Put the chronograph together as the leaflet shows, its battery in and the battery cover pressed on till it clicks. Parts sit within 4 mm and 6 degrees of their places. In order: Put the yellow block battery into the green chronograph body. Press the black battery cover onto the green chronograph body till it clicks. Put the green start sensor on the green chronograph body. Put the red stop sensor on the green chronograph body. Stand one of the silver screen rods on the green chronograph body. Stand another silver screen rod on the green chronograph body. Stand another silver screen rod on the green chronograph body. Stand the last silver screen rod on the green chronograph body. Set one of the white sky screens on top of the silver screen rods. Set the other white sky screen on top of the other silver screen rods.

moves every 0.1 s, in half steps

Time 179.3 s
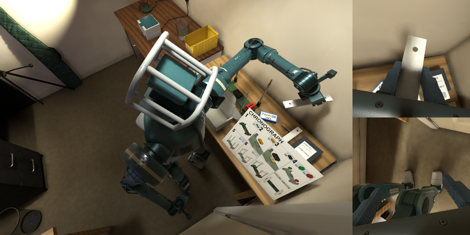C560 R479821264536589527453543423104e408727281 L639687366564577509514501401035e572658427

L498498501 B482492534
B474487550
B468483562
B465481568
B465481568
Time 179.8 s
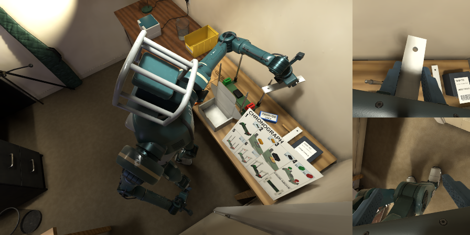C560 R477821269531589533467542416104e404727273 L616686398561577521532500405035e539658446

B468483563
B473486553
B481490538
B490495520
hold
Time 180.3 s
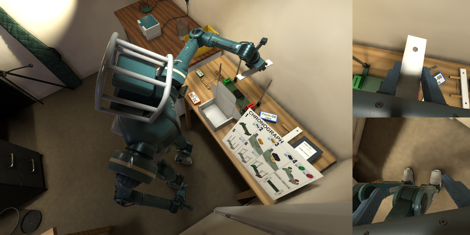C560 R474821273525589538482543411104e402727264 L589686424557576530547500412035e505658458

hold
hold
hold
hold
hold
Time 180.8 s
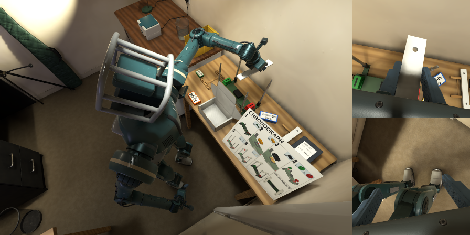C560 R474821273525589538482543411104e402727265 L590686423557577530547500412035e506658458

L498504496
L481522479
L467540461500498500500
L473532471
L490512488
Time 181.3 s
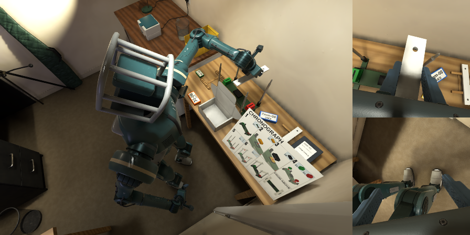C560 R474821273525589538482543411104e402727265 L585692418557576531548501412035e506658458

L500502498
hold
L504500496
L521504481
L541510464
